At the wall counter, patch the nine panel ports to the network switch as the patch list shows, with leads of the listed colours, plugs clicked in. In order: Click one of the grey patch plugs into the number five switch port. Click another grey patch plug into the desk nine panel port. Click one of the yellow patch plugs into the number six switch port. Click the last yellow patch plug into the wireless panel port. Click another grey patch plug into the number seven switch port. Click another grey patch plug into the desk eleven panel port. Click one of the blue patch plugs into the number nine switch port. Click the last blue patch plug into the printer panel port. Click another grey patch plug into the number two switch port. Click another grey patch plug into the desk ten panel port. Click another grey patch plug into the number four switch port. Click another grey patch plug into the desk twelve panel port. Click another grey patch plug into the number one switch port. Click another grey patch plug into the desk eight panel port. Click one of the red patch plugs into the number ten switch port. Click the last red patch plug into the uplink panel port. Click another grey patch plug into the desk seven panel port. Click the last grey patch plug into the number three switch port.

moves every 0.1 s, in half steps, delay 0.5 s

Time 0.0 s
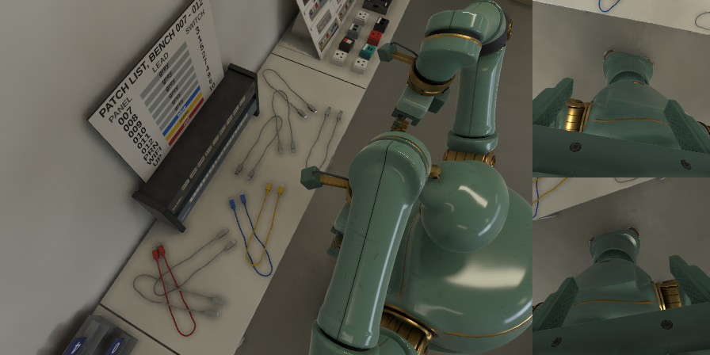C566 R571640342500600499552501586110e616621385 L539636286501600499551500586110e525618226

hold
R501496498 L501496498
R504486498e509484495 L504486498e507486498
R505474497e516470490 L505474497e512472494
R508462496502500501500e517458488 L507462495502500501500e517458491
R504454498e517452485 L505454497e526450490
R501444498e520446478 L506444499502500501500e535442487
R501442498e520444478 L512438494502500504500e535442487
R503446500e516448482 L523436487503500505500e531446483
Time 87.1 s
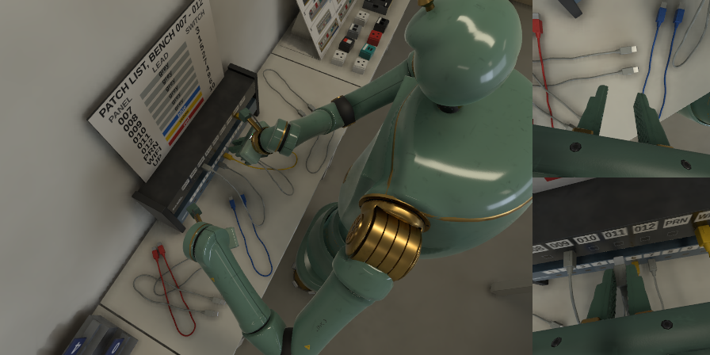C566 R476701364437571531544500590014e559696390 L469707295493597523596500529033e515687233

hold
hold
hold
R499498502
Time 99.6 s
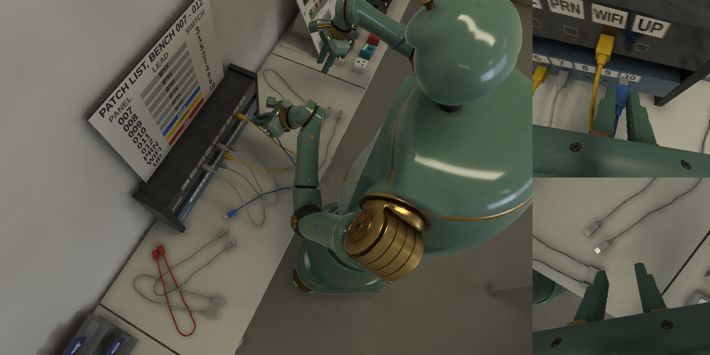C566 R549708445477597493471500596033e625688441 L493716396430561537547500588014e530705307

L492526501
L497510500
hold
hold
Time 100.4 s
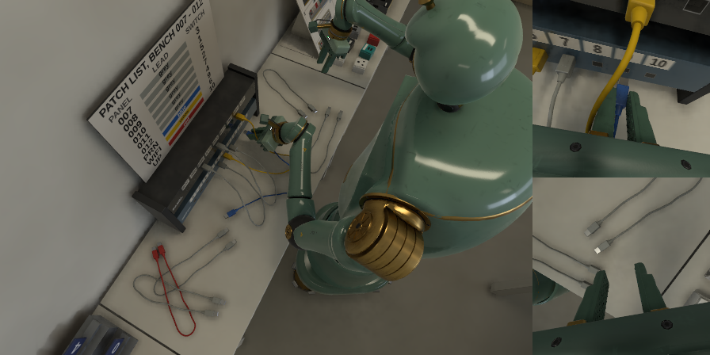C566 R549708445477597493471500596033e625688441 L488730393430561537547500588014e526705300

L489498504
L489498504
L491500505498500499500
L491498505
L491498505
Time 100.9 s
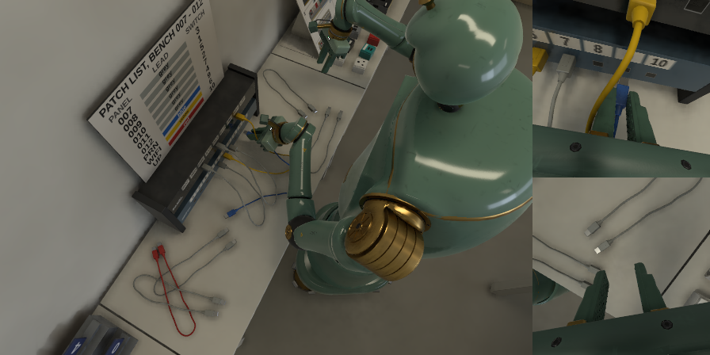C566 R549708445477597493471500596033e625688441 L488730393431562537547500588014e526705301

L489498504
L489500504
L487500507e486494504
L487500507e485492506
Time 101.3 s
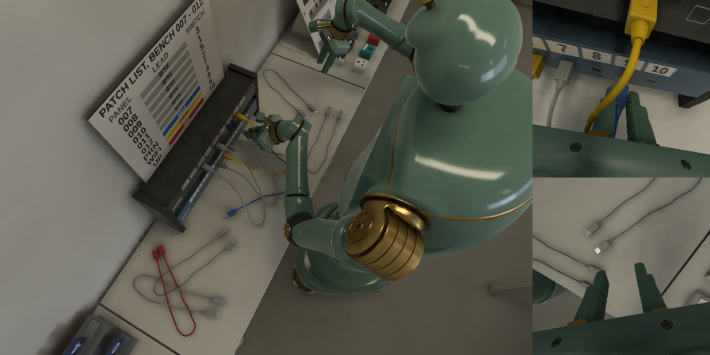C566 R549708445477597493471500596033e625688441 L485730394432563536547501588014e525704302

L487500507
L483500509
L483500509502500501500
L488500506
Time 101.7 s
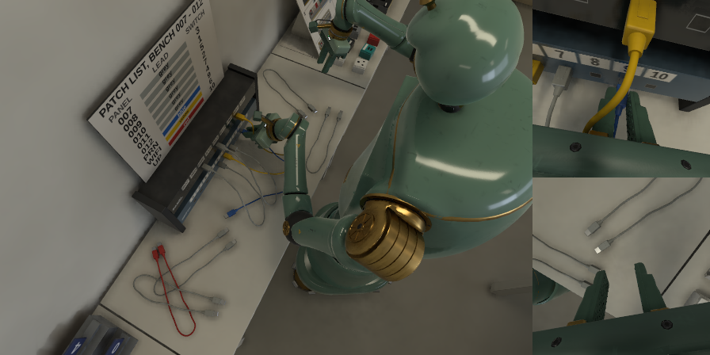C566 R549707445477597493471500596033e625688441 L484730395432564536547501588014e524704303

L497500500
L501500498
L504500498
hold
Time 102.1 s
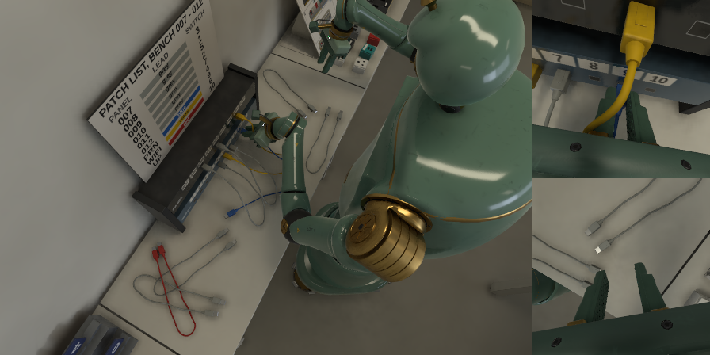C566 R549707444477597493471500596033e625688441 L483730395432564535547501588014e522703304

L504500498
hold
hold
L504500498500500500511
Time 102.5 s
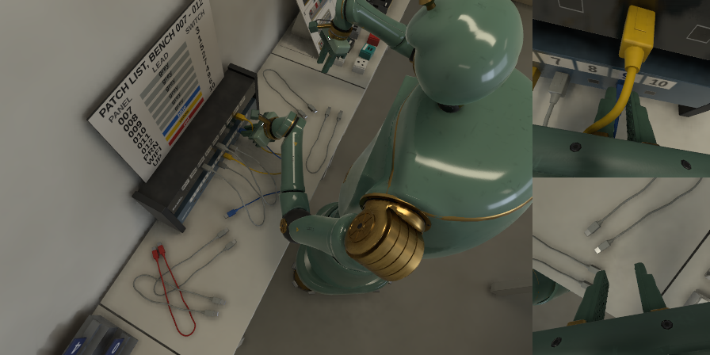C566 R549708445477597493471500596033e625688441 L482730396432564536547501588014e522703304

hold
hold
hold
L512492491
L533480480
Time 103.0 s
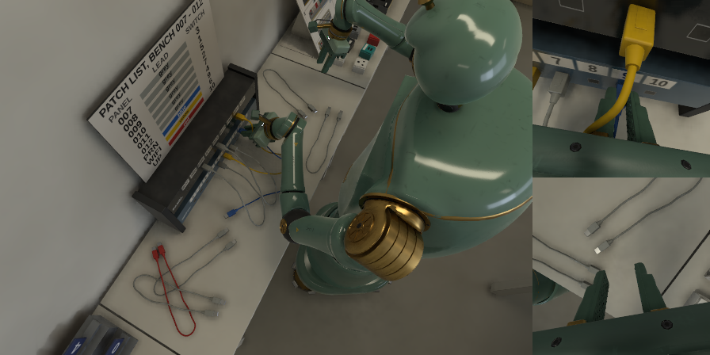C566 R549708445477597493471500596033e625688441 L482730396431563536547501588014e522703304

L553470471501500498514
L564464467e539520480
L562452467e541518487
L555434472e543514501
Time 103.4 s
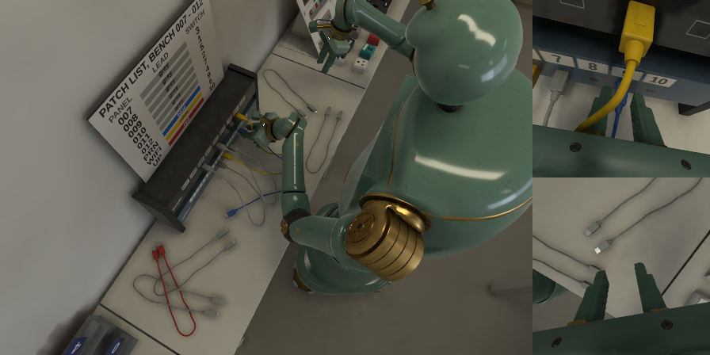C566 R549708445477597493471500596033e625688441 L483730395431563536547501588025e523703304

L534420473499498502500e541508512
L509414469497494500500e532500520
L484432449498488499500
L463466420500482497500
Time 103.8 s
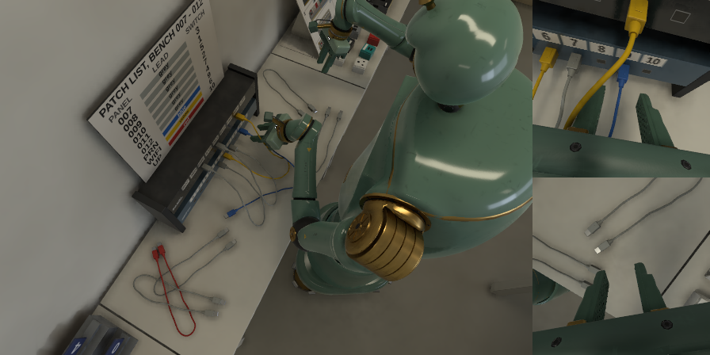C566 R549708445477597493471500596033e625688441 L494723389432564537547500588039e529707300

L454492400497478498500e510514455
L450500392497476498500e505514448
L450502392498476496500e504512447
L450504392498476496500
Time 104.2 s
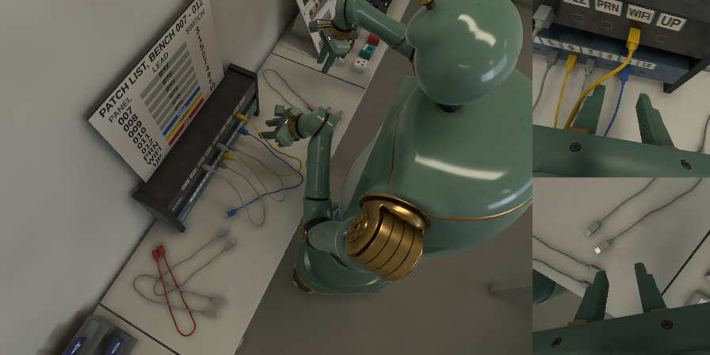C566 R549707445477597493471500596033e625688441 L499707383431564535545500589039e537709301

L450506392497478498500
L450510395498478499500
L452524399500478497500e498502435
L456542404500478497500e494498424
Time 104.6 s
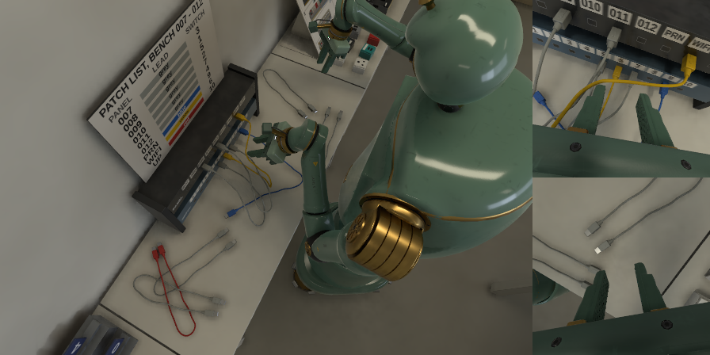C566 R549708445477597493471500596033e625688441 L489705363429566524532500595039e539711293

L460560412497480498500e494492414
L465574422500484497500e497488414
L469582430500486497500e497484416
L471586434500486497500e497482426
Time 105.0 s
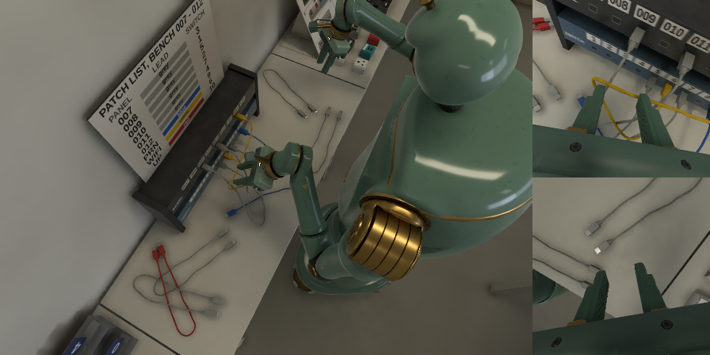C566 R549708445477597493471500596033e625688441 L479707341428568513517500599039e540713282

L475584445498488499500e497482442
L485580460500492500500e499486459
L501562493500494500500e503498490
L521536532
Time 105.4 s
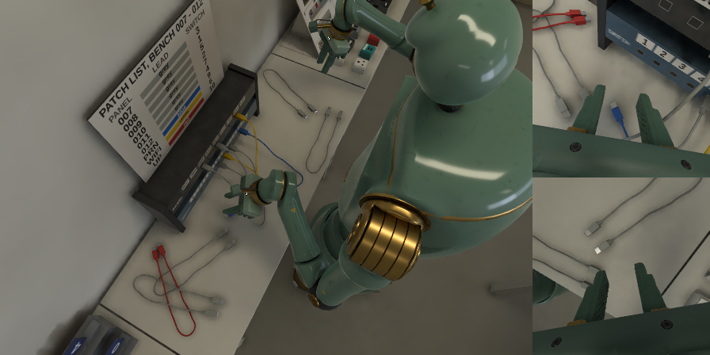C566 R549708445477597493471500596033e625688441 L471720324428570503504500600039e539711265

L533514562
L537504572
L530500559
L517498531
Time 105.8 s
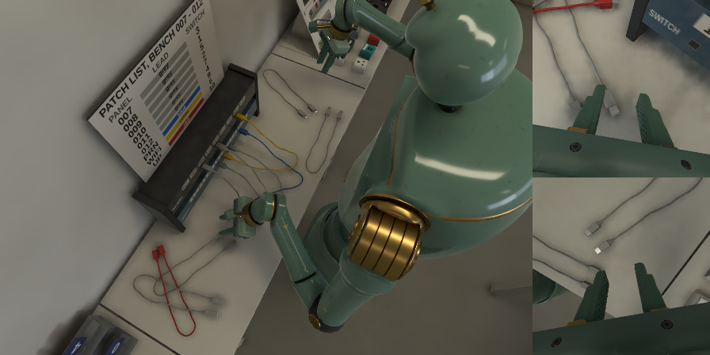C566 R549708445477597493471500596033e625688441 L466738314429570497496500600039e538708252

hold
hold
hold
L494508498e486496492
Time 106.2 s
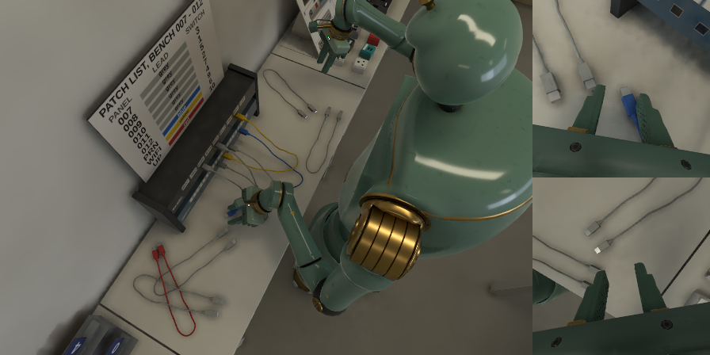C566 R549708445477597493471500596033e625688441 L472741326429570496495500600039e542711261

L488518499501502498500e482496491
L486522499e485498493
L490520500e491498498
L497512500
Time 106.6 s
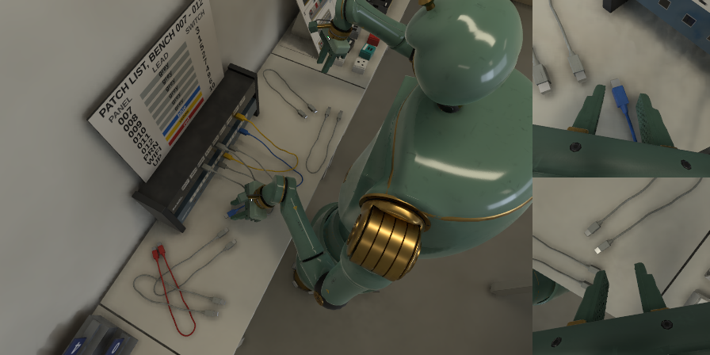C566 R549707445477597493471500596033e625688441 L473741328429570496495500600039e543712265

hold
hold
L500498500500500500461
hold
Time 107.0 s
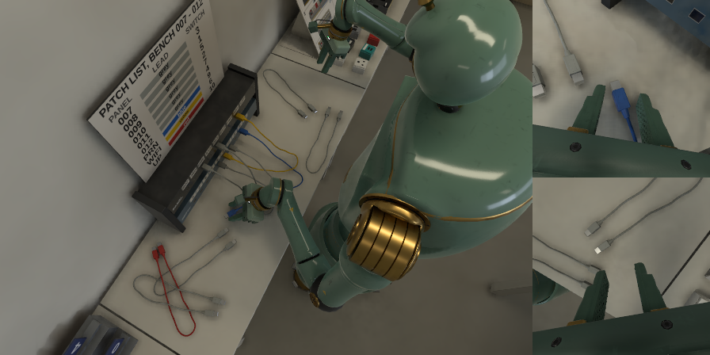C566 R549708445477597493471500596033e625688441 L471745328429571497496500600039e540711264

L500500500
hold
hold
hold
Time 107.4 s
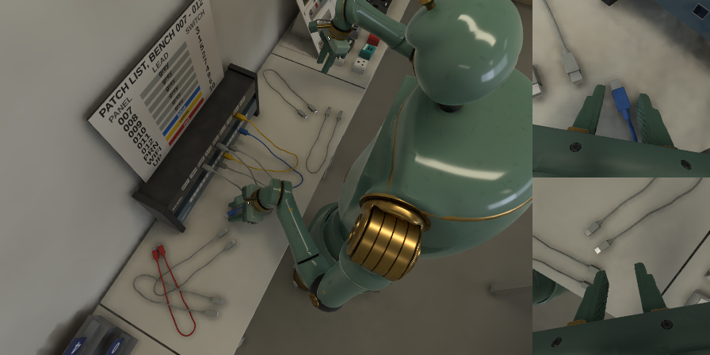C566 R549708445477597493471500596033e625688441 L471746328430571497496500600033e540711264

L499486472500512500500
L502472446500524500500
L515470433500532497500
L528476438498534493500e480444383
L541486448497534488500e478436391
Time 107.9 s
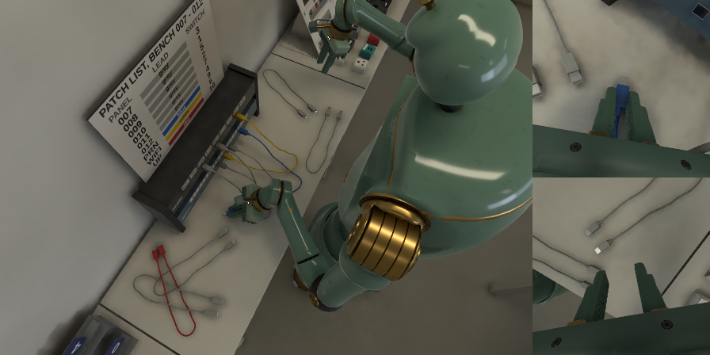C566 R549708445477597493471500596033e625688441 L471746328430571497496500600014e540711264

L550492456497534485500e480432403
L555496462495534483500e480432418
L559496467493532479500e475434435
L554494476490530477500
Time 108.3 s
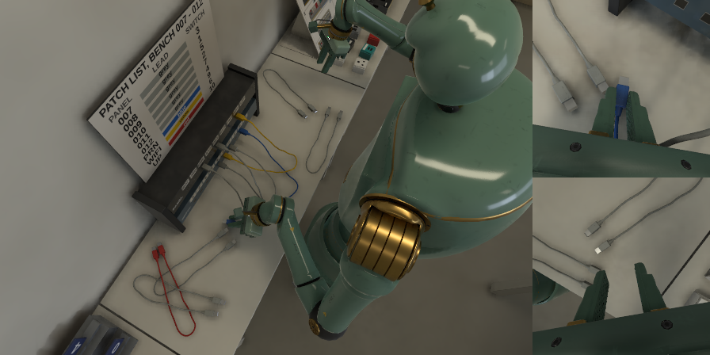C566 R549707444477597493471500596033e625688441 L473741318431572509513500599014e538706248

L548488484487526475500
L540482491484522472500
L535476497482520471500
L531468509482518471500
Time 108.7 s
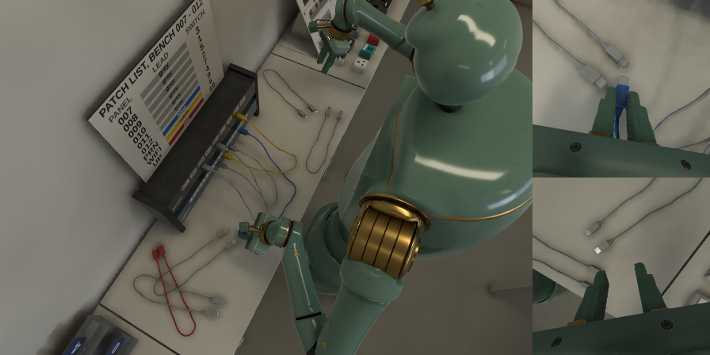C566 R549708445477597493471500596033e625688441 L484739309443579523537500593014e534693228

L524456524481518472500
L510440546483516476500
L493426563486516482500e409524596
L484422576492512491500
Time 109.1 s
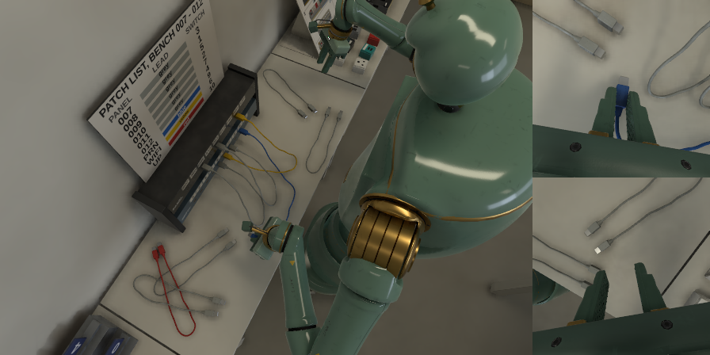C566 R549708445477597493471500596033e625688441 L493736306462590523553500585014e528683222

L480424584
L482428590503500502500
L483434593508496509500
L483438599513494513500e437464596
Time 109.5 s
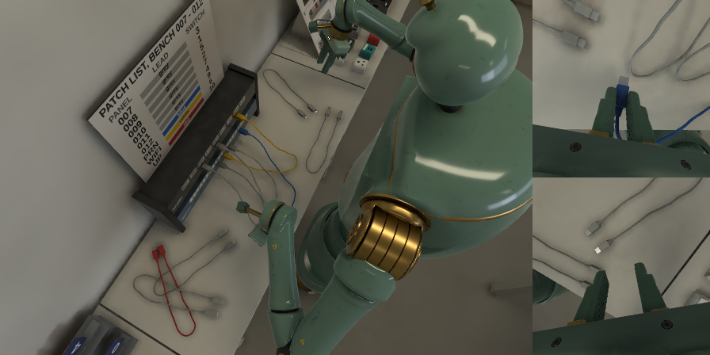C566 R549707445477597493471500596033e625688441 L497726312481597516563500577014e518687230

L485442600515492517500
L485452603517488521500e464472594
L485464603521486524500e481486589
L485476603522486527500e500504587
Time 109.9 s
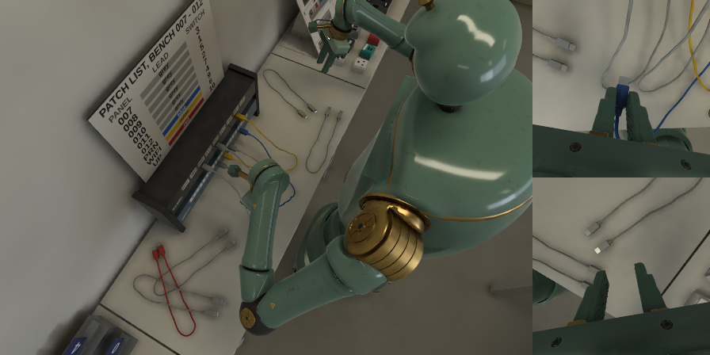C566 R549708445477597493471500596033e625688441 L494711329483597515566500575014e499686252

L486484599522488530500
L487488597521488532500
L487492591521486532500
L488510580517488526500
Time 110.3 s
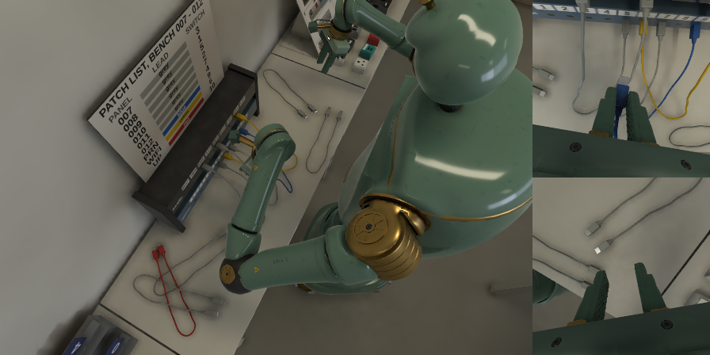C566 R549708445477597493471500596033e625688441 L491701350469593522560501580014e488679272

L487528561512492520500e521516534
L483542538509498512500e511512511
L478544521503500505500e501504496
L482530506
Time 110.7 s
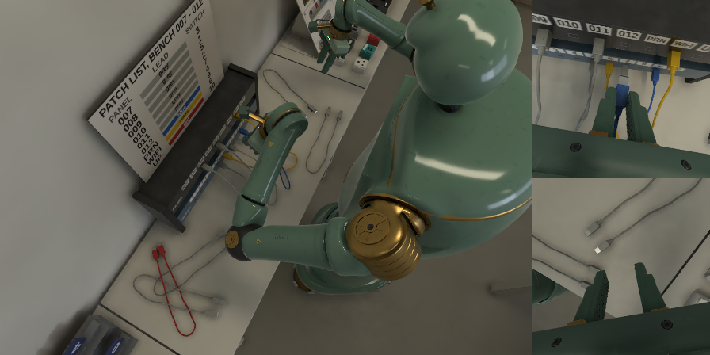C566 R549708445477597493471500596033e625688441 L487698370448580530552501586014e489681290

hold
hold
hold
L500500500
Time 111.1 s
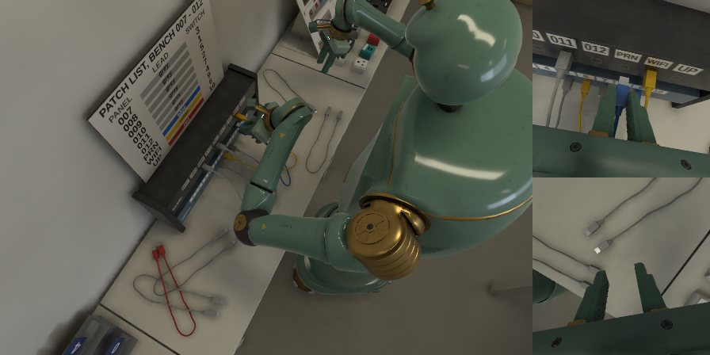C566 R549708445477597493471500596033e625688441 L484704382438571533547500588014e494683299

L496502502
L492502504
L489502504
L490500503
L492500504
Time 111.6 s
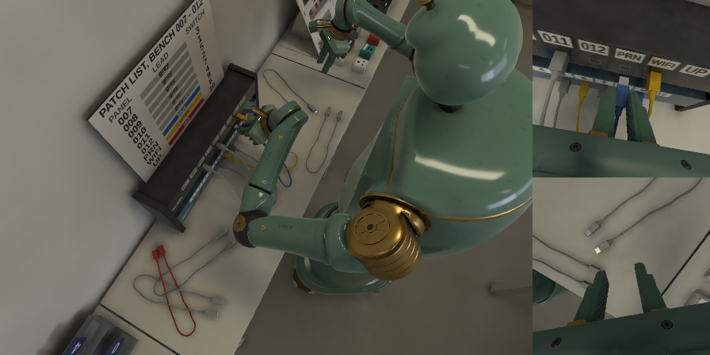C566 R549708445477597493471500596033e625688441 L483706382438571533547500588014e493683298

L491500505501500498500
L491500505
L489498504
L489498504
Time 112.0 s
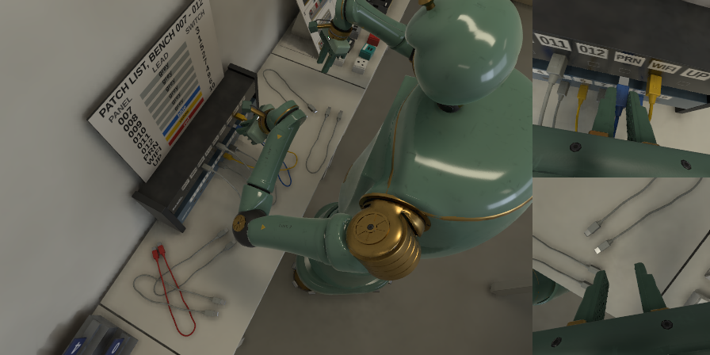C566 R549708445477597493471500596033e625688441 L481707383437571533547500588014e493682298

L488500506
L487500507
L487500507
L484500508
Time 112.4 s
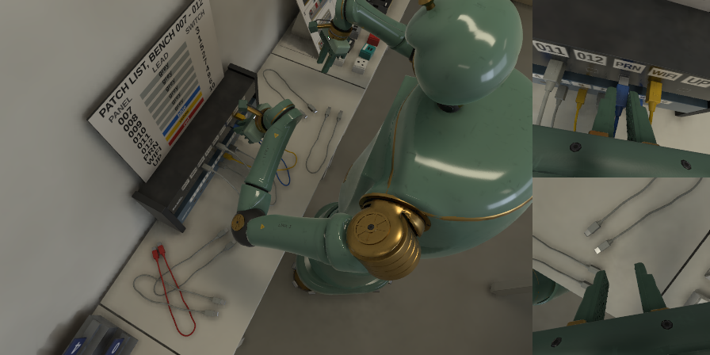C566 R549708445477597493471500596033e625688441 L479707384438571533547500588014e492682298

L483500509
L487502507500500503500
L497500500
L501500498
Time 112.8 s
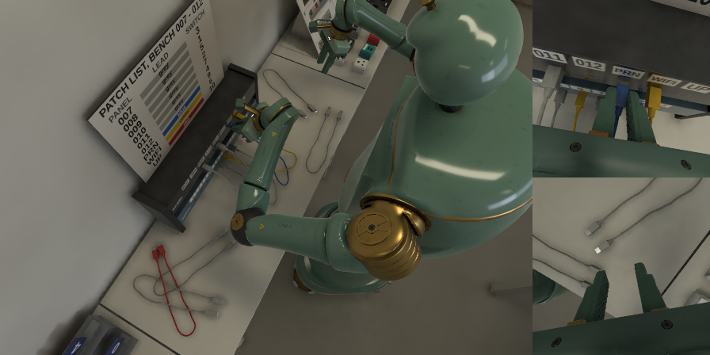C566 R549707445477597493471500596033e625688441 L478707385438571533547500588014e492681298

L504500498
L504500498
L504500498
hold
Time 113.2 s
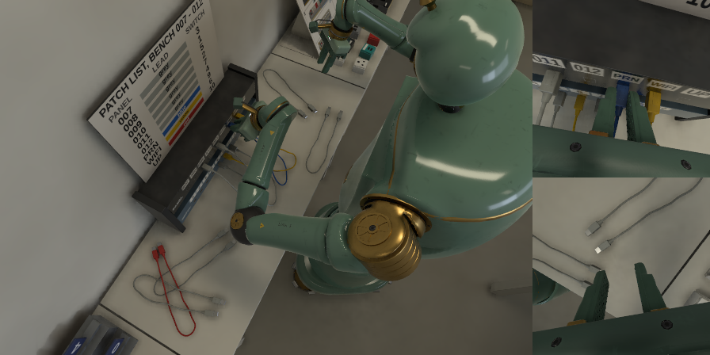C566 R549707444477597493471500596033e625688441 L477707385439572533547500588014e492680299

hold
L504500498500500500511
hold
hold
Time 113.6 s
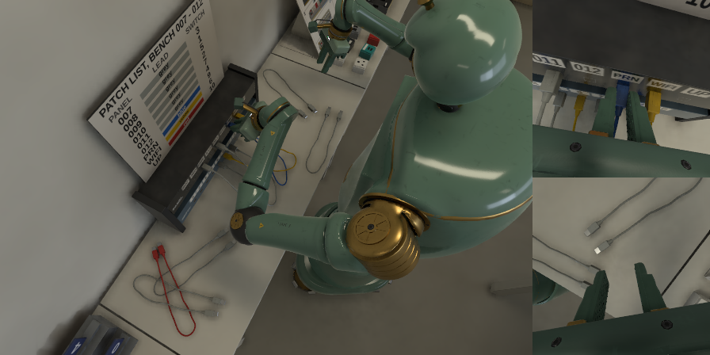C566 R549708445477597493471500596033e625688441 L477707385438571533547500588014e492681299

hold
L508490496
L525468487e500498503
L543456491500506500508
L551468510500520500500
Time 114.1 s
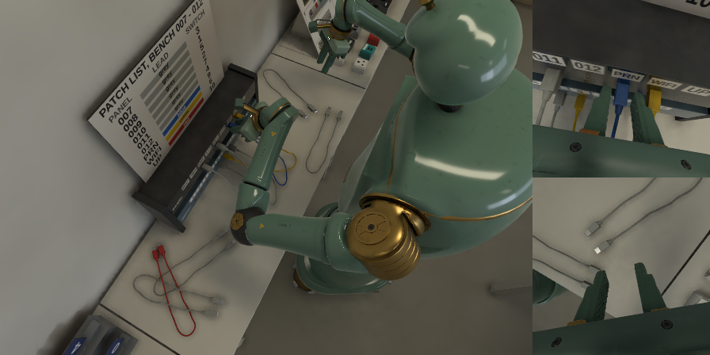C566 R549708445477597493471500596033e625688441 L477707385438571533547500588025e492681298

L552488531498530499500
L547504544500536500500
L547514550500538500500
L549520548500538500500
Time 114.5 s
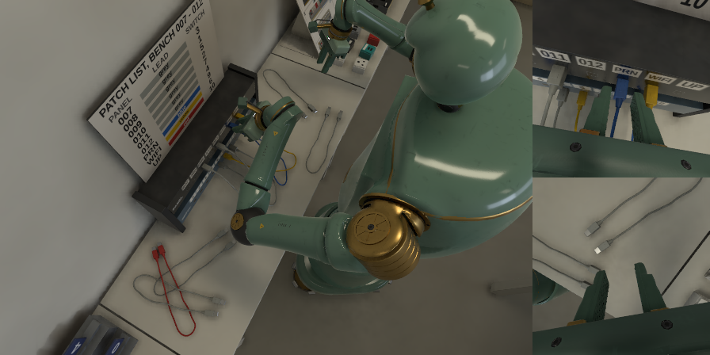C566 R549708445477597493471500596033e625688441 L480703384438571533547500588025e492681299

L551526545500538500500
L555532543500538500500e498492509
L556534542501538498500
L560534540501540498500
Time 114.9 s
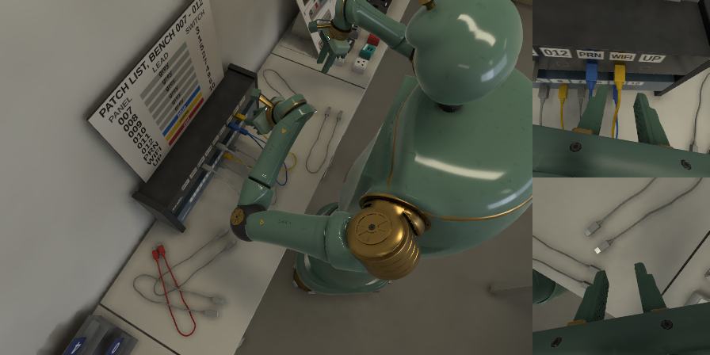C566 R549708445477597493471500596033e625688441 L491701390447571546565500576033e492680301

L564536538500540500500
L567536538500538500500
L571536536501538498500
L575536534501540498500
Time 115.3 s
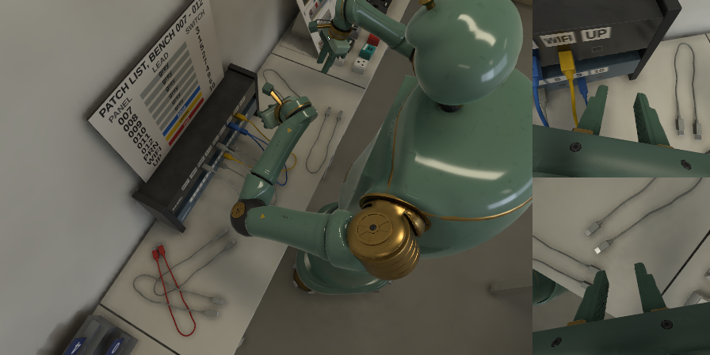C566 R549707445477597493471500596033e625688441 L502707400460571558583501556033e492678303

L577536532500540500500e512496527
L579536532500538500500e512496533
L582536529501538498500
L586536527501538498500
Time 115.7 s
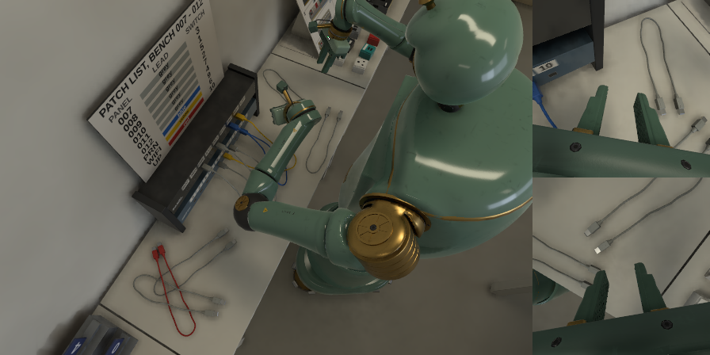C566 R549708445477597493471500596033e625688441 L515714408477571567595501531033e494679306

L589536526500538500500
L593536524498540499500
L588542521498536499500
L569550516500528500500
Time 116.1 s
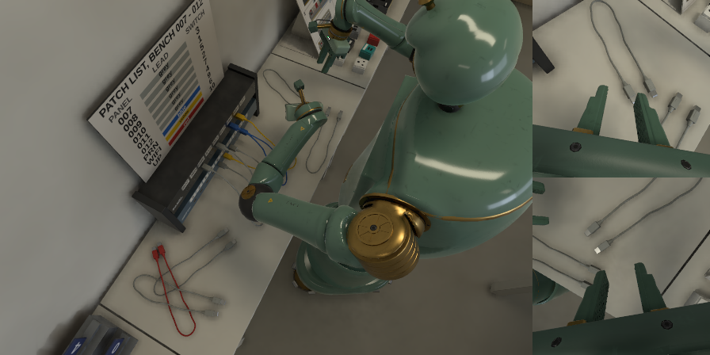C566 R549708445477597493471500596033e625688441 L531722414496571570600501505033e497679312

L547550509500520500500
L523530503
hold
hold
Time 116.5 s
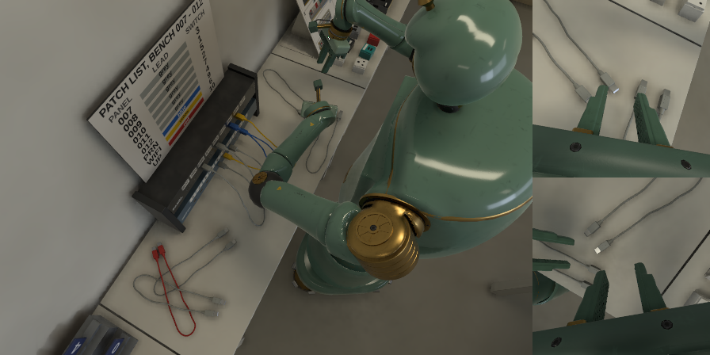C566 R549708445477597493471500596033e625688441 L549729420516571569597500477033e502679320

hold
L503520512500504500500
L507538523500510500500
L508540522e526492528
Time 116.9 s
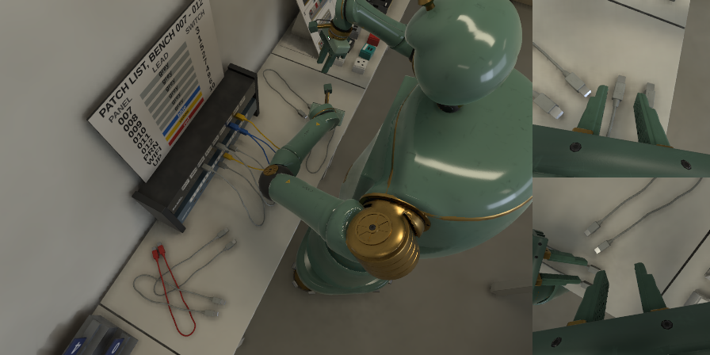C566 R549708445477597493471500596033e625688441 L557737422523571566594500466033e508680325

L504532514
L501520506
hold
hold
L501498498500500500467
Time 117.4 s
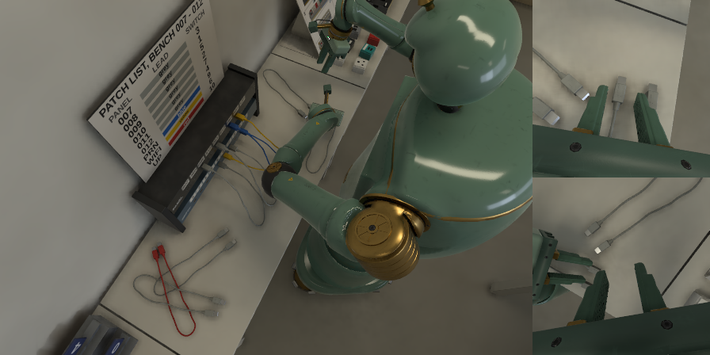C566 R549708445477597493471500596033e625688441 L558741424526571566593500463033e511680328

hold
hold
hold
hold
